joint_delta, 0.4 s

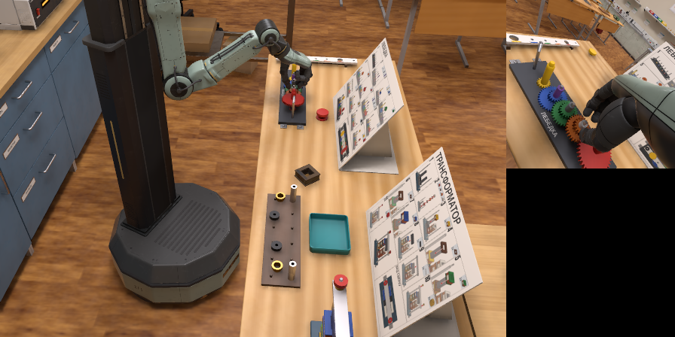R joints -40 -4 127 6 -86 -8, 384 312 91, 0 0 -100, 64 77 0, 22, tips 20 36 148, 30 77 150, 8 77 149, -13 49 78. Torso joints 681. Base. Camera 984 -1142 1053, -35 66 -66, 88 48 2

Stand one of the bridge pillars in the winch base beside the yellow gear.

R610536575566377432502t499499500i500502500m500501500r500499501 B500500500
